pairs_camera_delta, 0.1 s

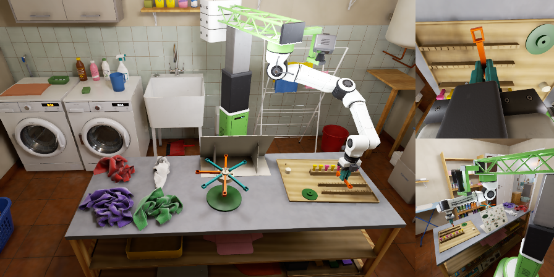R 721 207 1407, 0 83 56, -99 8 -13, 9. Base. Camera 1074, 0 -83 -56

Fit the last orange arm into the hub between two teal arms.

position x=-63 y=-5 z=-22 rotation rx=+0.1 ry=-8.2 rz=-5.4 grip=-9 | base forward=+0 left=+0 turn_left=+0.0
